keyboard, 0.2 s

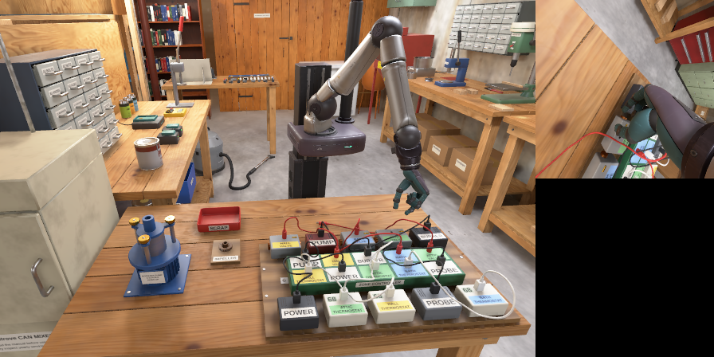R 440 570 895, -47 84 -28, 88 45 -14, 15, tips 15 26 124, 15 68 125, 6 44 74, -10 41 66, -21 39 59. Base. Camera 670, -1 45 89, 100 1 0

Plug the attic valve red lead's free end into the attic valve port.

> a30 r1 s10 k7 e16 l2 x1
